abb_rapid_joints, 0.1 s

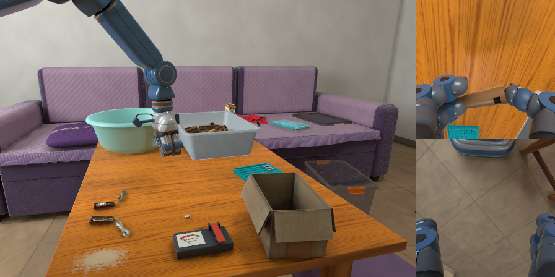R joints -25 45 3 100 -27 48 -42, 446 33 222, 0 0 -100, 0 100 0, 115, tips 0 -72 116, 15 70 117, -15 70 117. L joints 95 39 19 84 -20 40 -101, 96 697 101, 3 2 -100, -85 52 -2, 41, tips 0 32 107, 15 -28 108, -15 -34 109. Torso joints 20. Camera 607 70 358, -49 83 -27, 86 50 0
T_ROB_R: MoveAbsJ [-25.1,45.0,3.0,99.6,-27.0,48.4,-42.3], vmax, fine, tool0;
T_ROB_R: g_MoveTo 114.6;
T_ROB_R: Set_thumb [0.0,-71.6,115.8];
T_ROB_R: Set_index [15.3,70.4,117.4];
T_ROB_R: Set_middle [-15.3,70.4,117.4];
T_ROB_L: MoveAbsJ [95.5,38.6,18.7,83.6,-19.8,39.5,-101.3], vmax, fine, tool0;
T_ROB_L: g_MoveTo 40.7;
T_ROB_L: Set_thumb [0.0,32.2,107.5];
T_ROB_L: Set_index [15.2,-28.4,107.9];
T_ROB_L: Set_middle [-15.4,-33.7,109.4];
Set_torso [19.8];

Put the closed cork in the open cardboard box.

T_ROB_L: MoveAbsJ [86.7,37.0,12.9,85.0,-16.3,38.2,-80.0], vmax, fine, tool0;
T_ROB_L: g_MoveTo 26.1;
T_ROB_L: Set_thumb [0.0,28.5,105.8];
T_ROB_L: Set_index [15.2,-28.3,108.0];
T_ROB_L: Set_middle [-15.1,-28.4,108.2];
